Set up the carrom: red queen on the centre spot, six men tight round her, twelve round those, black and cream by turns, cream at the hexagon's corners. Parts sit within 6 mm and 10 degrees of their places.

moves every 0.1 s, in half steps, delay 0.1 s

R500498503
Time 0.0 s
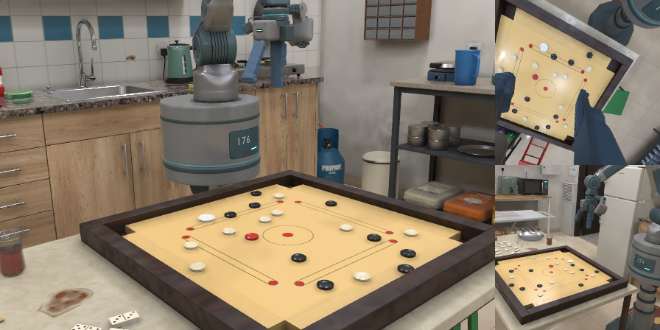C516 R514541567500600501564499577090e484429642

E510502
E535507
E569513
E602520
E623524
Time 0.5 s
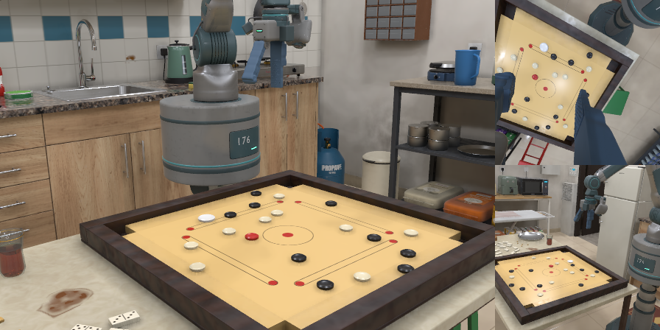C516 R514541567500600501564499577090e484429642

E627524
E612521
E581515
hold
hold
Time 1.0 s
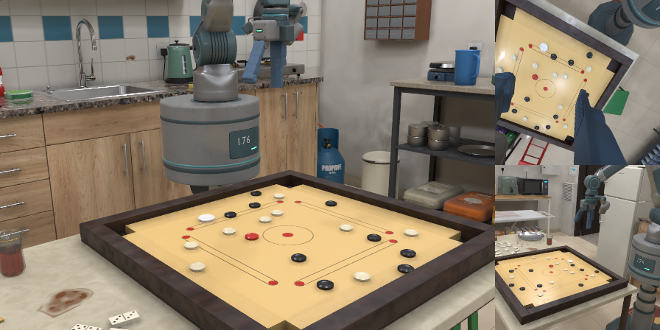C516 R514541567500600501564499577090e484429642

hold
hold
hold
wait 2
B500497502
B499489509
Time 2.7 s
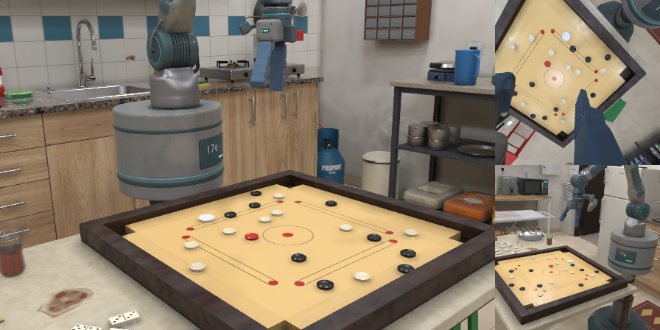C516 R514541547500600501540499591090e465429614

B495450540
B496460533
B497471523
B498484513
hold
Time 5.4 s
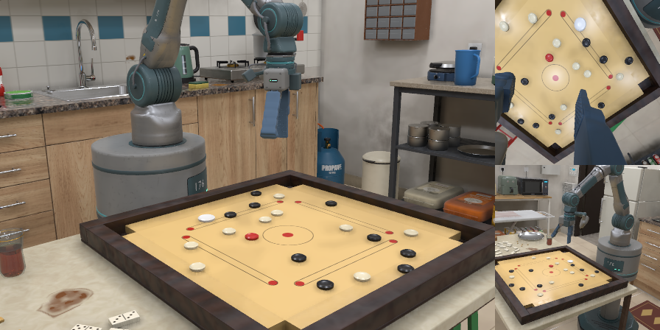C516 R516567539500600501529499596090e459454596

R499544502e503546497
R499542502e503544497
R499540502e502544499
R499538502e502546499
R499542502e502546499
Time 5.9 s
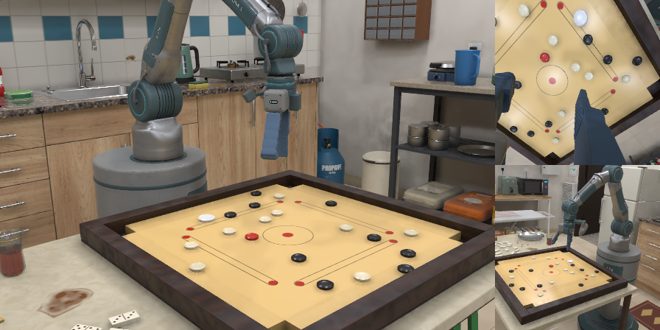C516 R516579539500600501529499596090e459465596

R499542502e503546497
R499540502e502544499
R499536502e500544500
R499528502e499542502
R499518502e499530502
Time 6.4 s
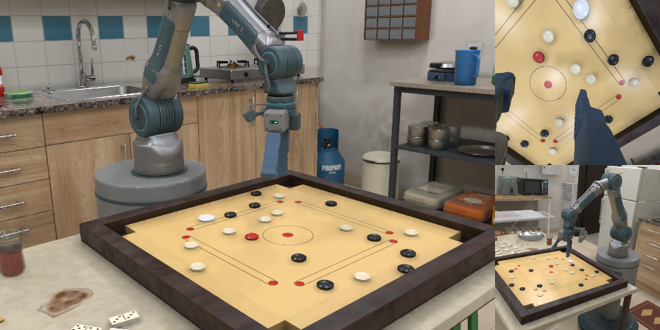C516 R516590539500600501529499596090e458476596

hold
hold
hold
hold
hold
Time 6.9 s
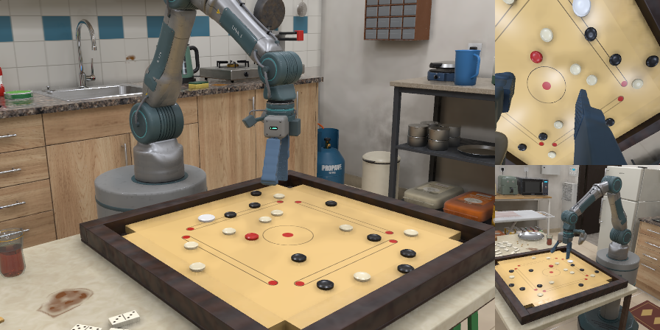C516 R515592539500600501529499596090e458480596

R494502493501514498460
R491508482503530495460
R483514468502550493460
R479516459503564492460
R474520453502576490471
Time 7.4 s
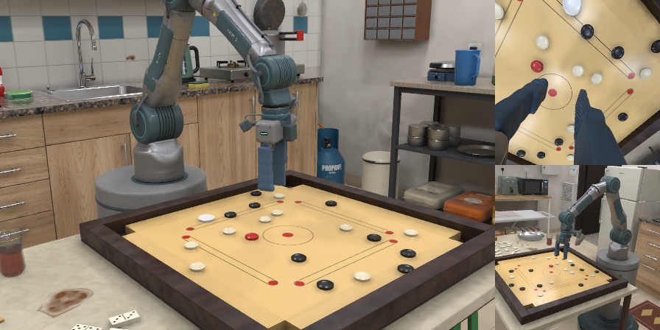C516 R514594535503600502547497588050e458481594

R470522448501582487500
R467522450499586487500
R467522450499586489500
R468522454498586489500
R468522455496586489500
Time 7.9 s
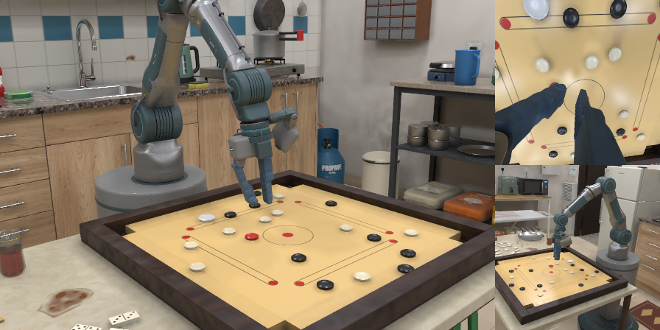C516 R506601521513599497595488528021e454482588

R466522457494586490500
R467522457493586491500
R469522459492584492500
R469522462493582493500
R473520469494570494500
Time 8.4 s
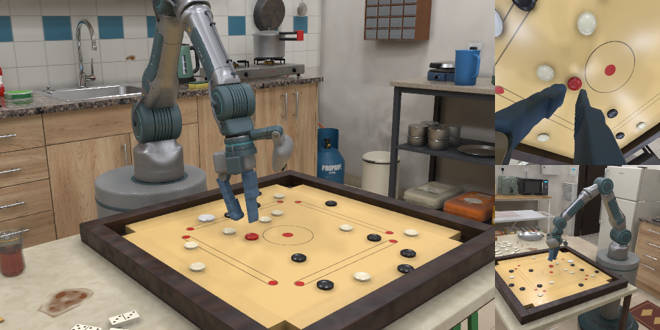C516 R498607509513598482587480456021e453484584

R480514476493556494500
R487506487495536496500
R494502495496522498500
R496500498
hold
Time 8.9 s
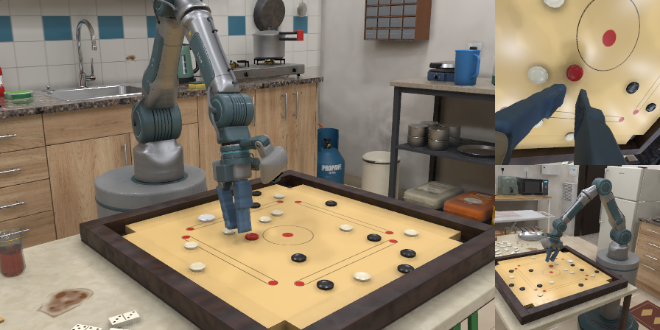C516 R494610504508596475564475427021e453485582

hold
hold
hold
R498496504
R498494504
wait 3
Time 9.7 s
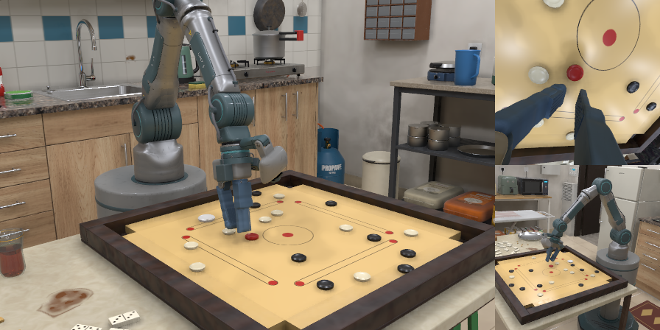C516 R494610504508596474564475427021e453485582

R498516504500512500500
R498534507500520500500
R498536507500516500500
R497520503
R497508503500502500500
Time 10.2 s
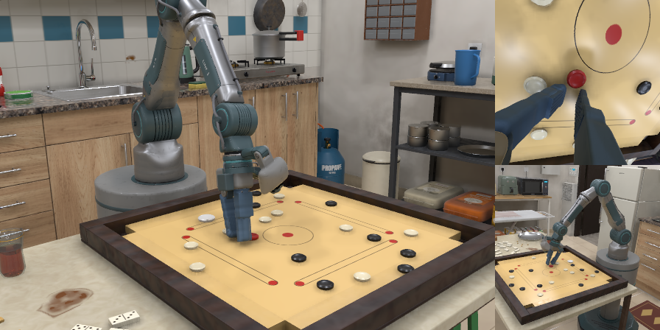C516 R494616505506596474557475421021e456487580

R499502501
hold
R499502501
hold
hold
R500502500
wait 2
R500496500
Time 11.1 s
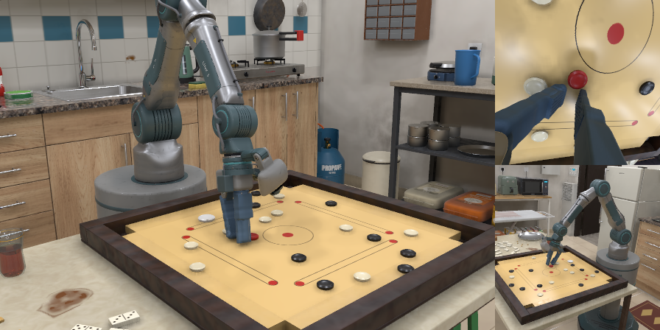C516 R494617505505597475557476421020e456487579

R501490499
R504490501499502499500
R509494508499504499500
R519498515500514500500
R529498518500526500500
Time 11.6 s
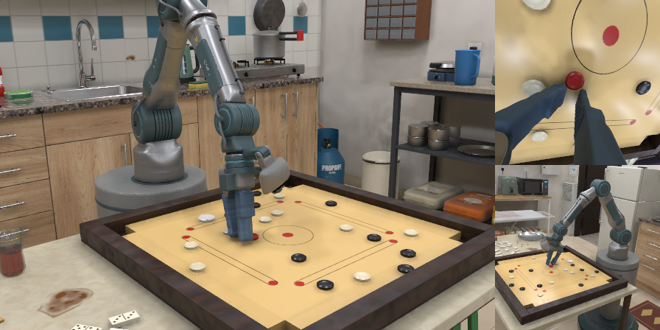C516 R495616505505596474555476420021e456487580

R542498522500538500500
R548498523500544500500
R551498520498542499500
R547498518498536499500
R536498513500526500500
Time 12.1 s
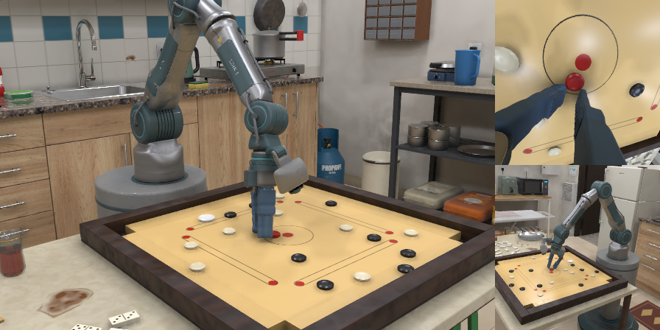C516 R506616510497596474528476407021e464489581

R527496508500514500500
R515498505500506500500
R510498503
hold
hold
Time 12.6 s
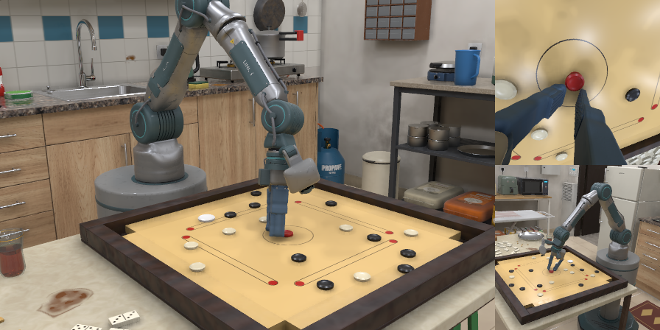C516 R512616512493596474516476404021e469491581

hold
R503498503
R505498504
hold
R501494502
R497480503
R491466502
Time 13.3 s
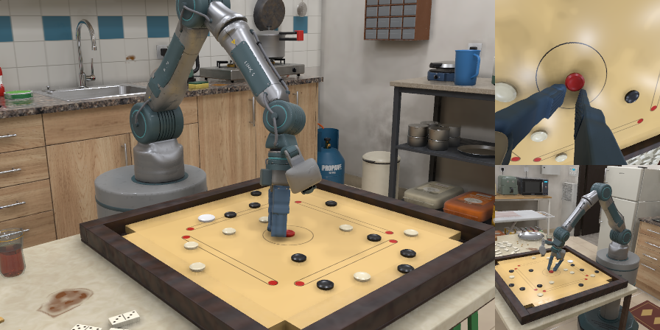C516 R513616512493596474516476404021e469492581

R476466504
R460476507500504500500
R436486511500506500500
R416492512500508500500
R401496515500508500500
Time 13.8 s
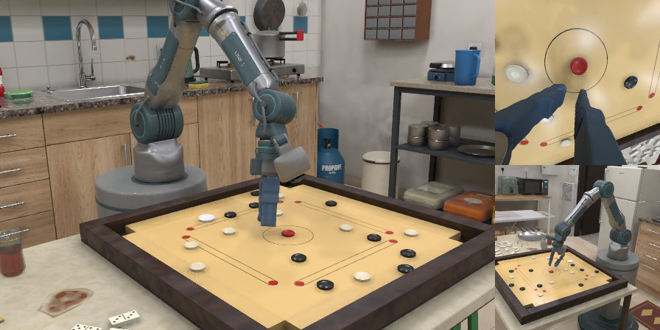C516 R505610513493596474514476404021e463487585

R397496517500510500500
R406496515500508500500
R424496512500508502500
R449498508
R470498506
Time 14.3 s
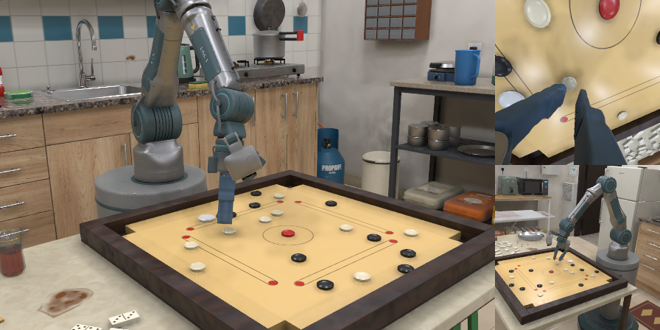C516 R482610516492596475507475403021e451481589

R485498503
hold
hold
R500496502
R500500502
R498518502
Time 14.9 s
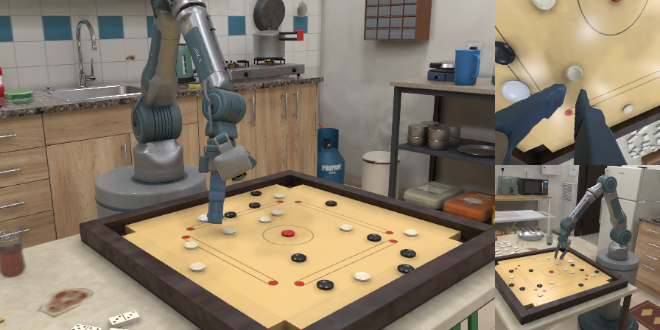C516 R478610516491596475506475403021e450480590

R498538502
R502532502
R514512503
R532498504
R548498503
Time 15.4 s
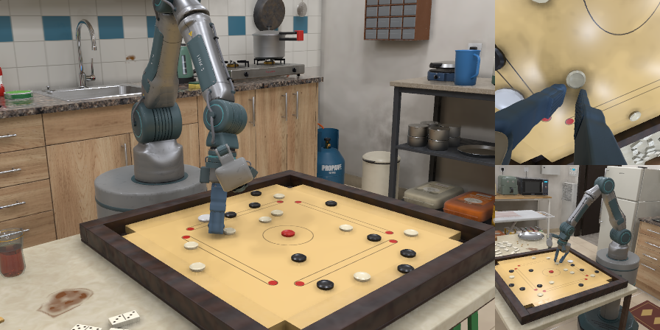C516 R479616516490596475506476403021e453483586

R562498503
R573498503
R577498504500502498500
R574498505500506498500
R560498505
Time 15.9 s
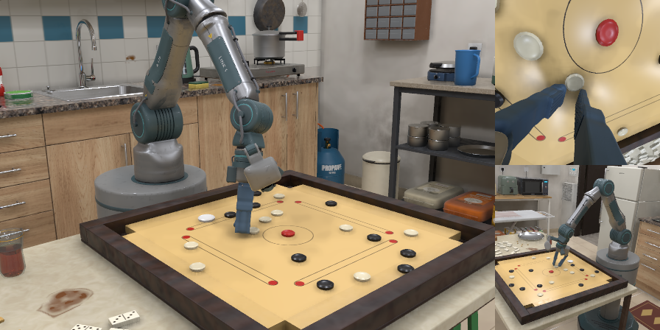C516 R495616517490596475506475403021e461486585

R546498503500504500500
R526498502
R516498502
hold
hold
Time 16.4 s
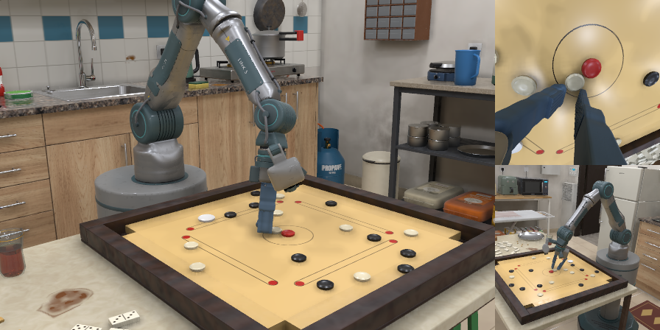C516 R506616517489596476503476403021e466489584

hold
R495480503
R496464501498498500500
R500462488498486500500
R508474471500470500500
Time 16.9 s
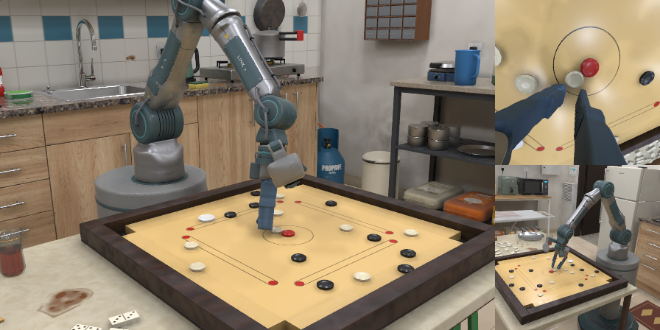C516 R506613517490596475503475403021e465487586

R517488450502452500500
R524494436500436500500
R530498428498428499500
R532496426498426499500
R532496427500426500500
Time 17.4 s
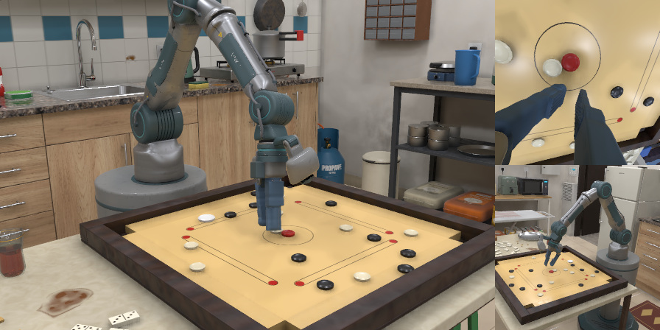C516 R511610504501596474544476414021e464490580

R531496428500424500500
R534498427499422499500
R536498428499424498500
R533498435499430498500
R527498447499440498500
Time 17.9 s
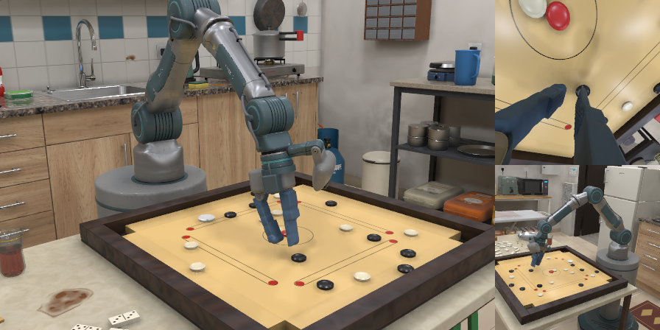C516 R520610485517597481588476460021e465500567

R519496463498456498500
R510496481498474500500
R504496494
hold
hold
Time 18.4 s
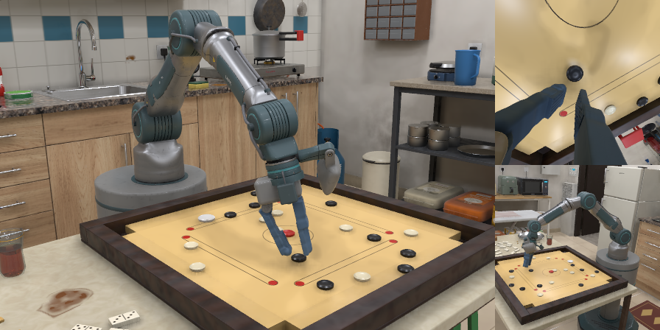C516 R524610476523596487597476491021e466508559

hold
R506518504500486500500
R510536506500476500500
R507534510500480500500
R502512518500490500500
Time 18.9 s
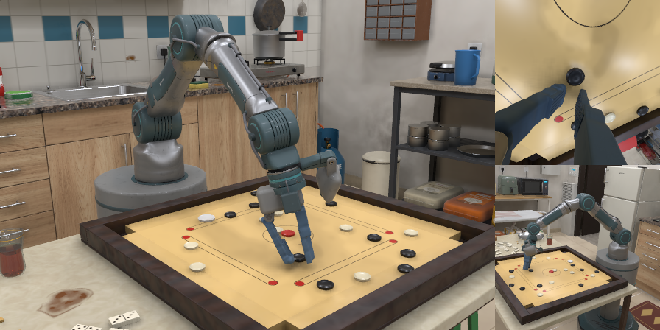C516 R526615477524597490597476501021e467510557

R498498532500484498500
R493496546500470498500
R484496556500466500500
R475496566500470500500
R470498568
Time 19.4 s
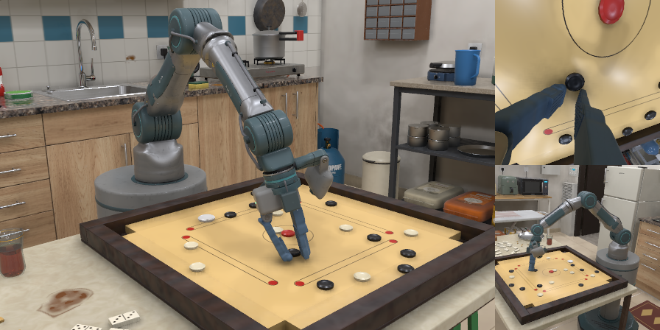C516 R524616486526596495595475521021e466507560

R466498564500500500500
R469496561502518501500
R472496556502530501500
R480496546500528500500
R486498536500520500500
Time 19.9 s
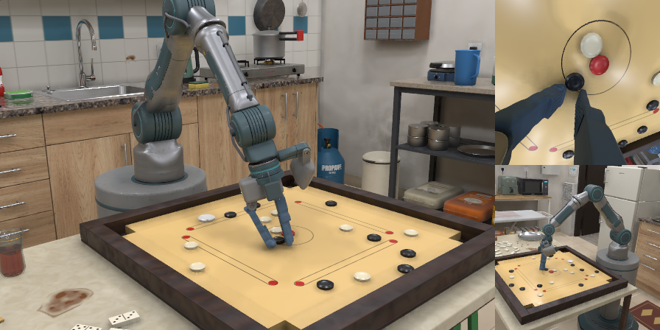C516 R517616502526596492596475512021e462496570

R493498523500512500500
R495498513
hold
R499498504
hold
hold
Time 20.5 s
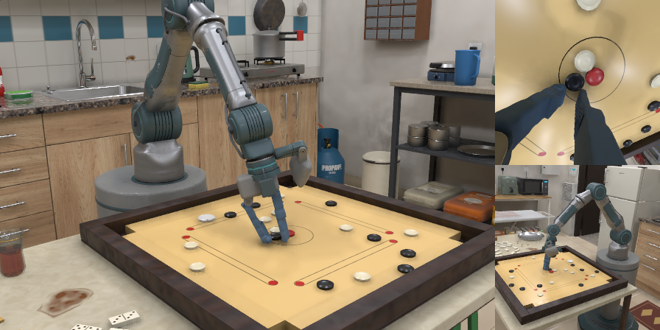C516 R516616506525596490597475505021e461493573

hold
R499496506
R498496510
hold
R497494504
R498480498
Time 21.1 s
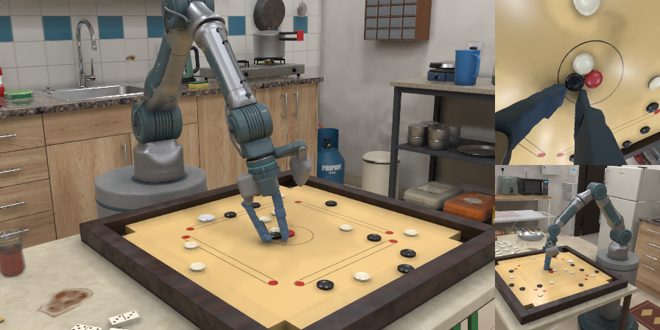C516 R516616507525596490597475505021e461492574

R501466494
R513466484500494500500
R525476470500488500500
R546488447500482500500
R561494431500478500500
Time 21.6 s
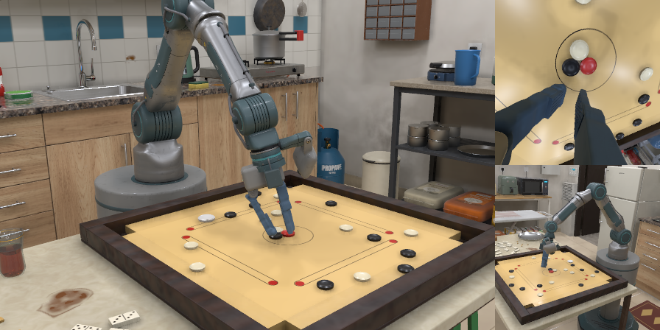C516 R519610502526596492596475510021e461493574

R571498418502474499500
R575498413501470498500
R576496412493470496500
R578496413486470492500
R578494413478470490500
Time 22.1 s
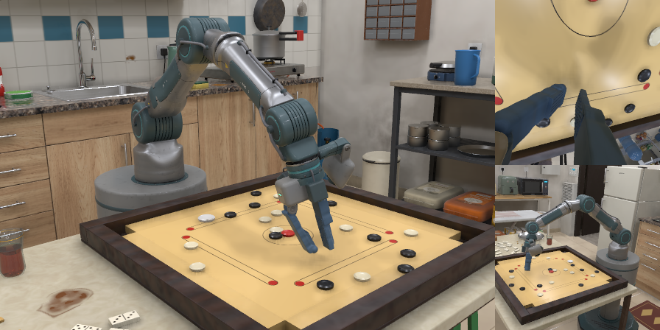C516 R538610480528596497591475534021e471512558

R577494412474470486500
R567492424474474484500
R552492438477480484500
R534492461481486488500
R519494477486492492500
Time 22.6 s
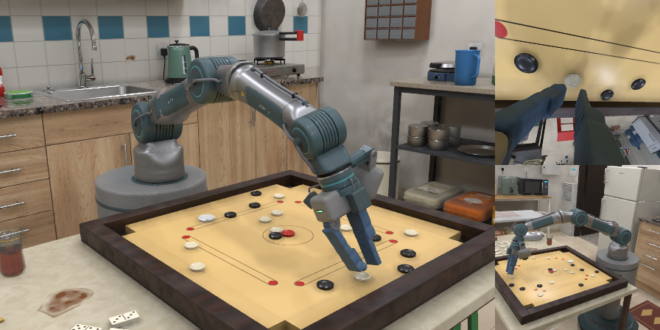C516 R555609461539591488577475558021e478534548

R509494489
hold
hold
hold
hold
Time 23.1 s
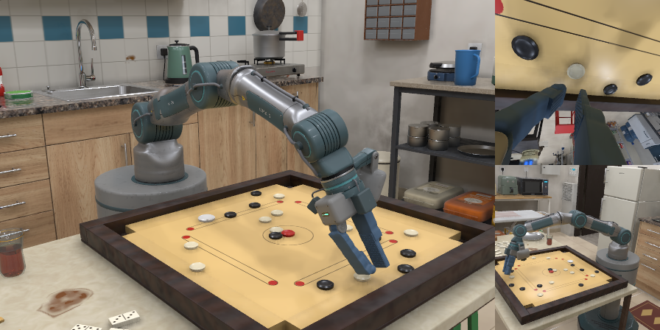C516 R557609459542590485575475561021e479537547

hold
R499518504
R498534509
R495532515
R490510518
R482498527503500503500
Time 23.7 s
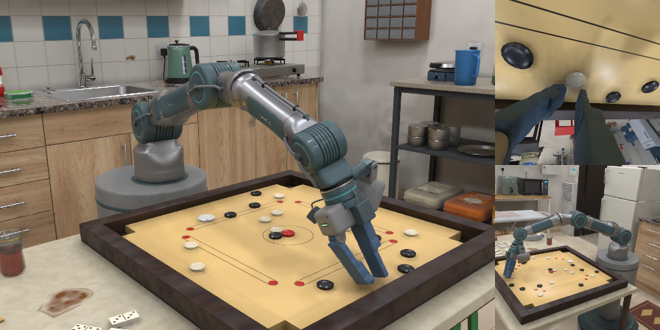C516 R557614459542590485575475561021e479536548

R473498537509498508500
R465500549512498510500
R460500558514498512500
R456498562515498513500
R456500562515498513500
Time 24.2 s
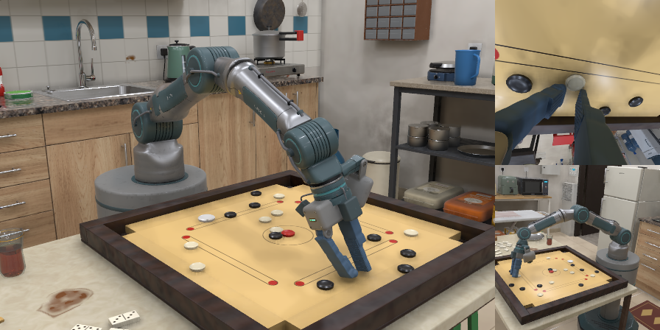C516 R550615469537593491576475560021e477527551

R457500563515498510500
R457500563515498510500
R457498563513498509500
R456498563509498508500
R456498563
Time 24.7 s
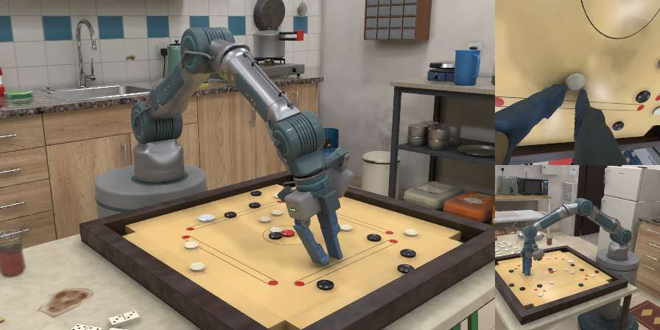C516 R539616485528596503578475558021e473517556

R456498563503500503500
R459498560
R460496555
R468496547
R475496536
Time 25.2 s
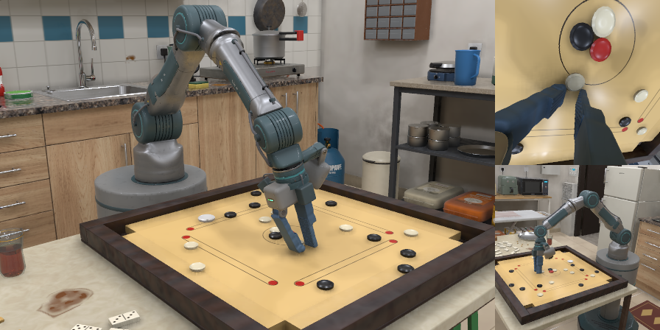C516 R529616500526596505578476558021e468504564

R485498522
R491498513
hold
hold
hold
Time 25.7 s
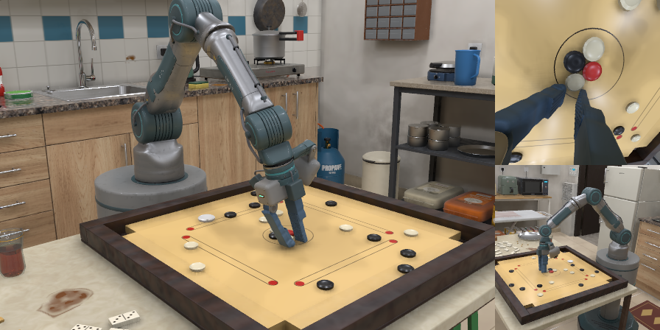C516 R525616505526596506578476558021e466500567

R500478500
R504464498500498500500
R518462489496490504500
R537476477491478513500
R564488459485460522500
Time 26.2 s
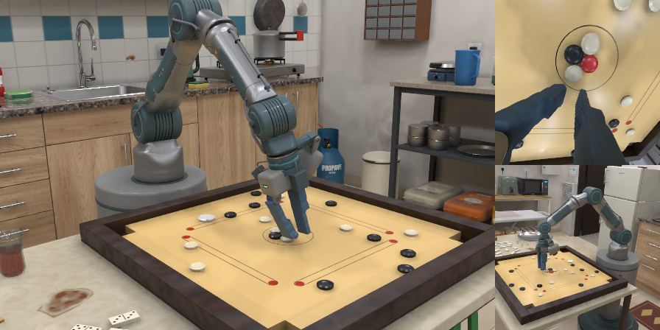C516 R527610503523597505576478561021e466499568

R583496444478448527500
R597500435470440526500
R603496431460436520500
R604492429451434505500
R601490431448436491500
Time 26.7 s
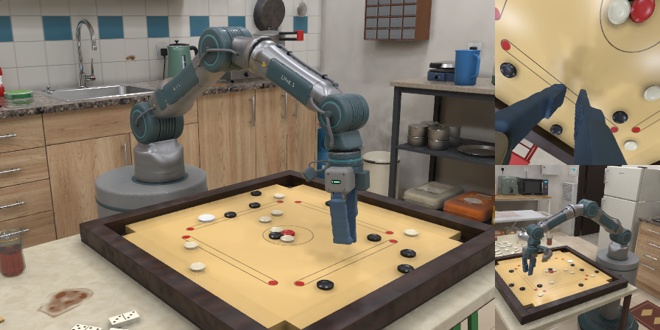C516 R550610488505599487539510592021e484517563

R595488432453438492500
R589488437458442501500
R576494447463450515500
R560498458467460523500
R539498472476472520500
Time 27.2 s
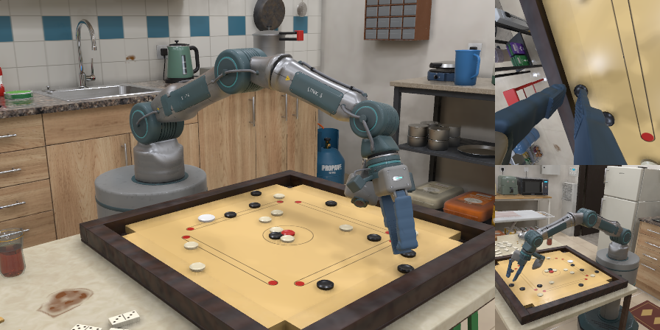C516 R572608472516590459490543590021e493530563

R521498485485484513500
R506494496490494504500
hold
R498496502
hold
